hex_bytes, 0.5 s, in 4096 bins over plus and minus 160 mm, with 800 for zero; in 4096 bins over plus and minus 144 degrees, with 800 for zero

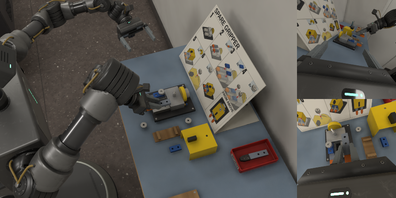R -20 1093 692, 69 69 20, 28 -1 -96, 21. L -83 1069 986, 51 12 -85, -85 -5 -52, 110. Base. Camera 1190, -4 84 55, 100 5 0

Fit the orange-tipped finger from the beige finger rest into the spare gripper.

7BD7658337FF801803FFF800800800800800800000800800800
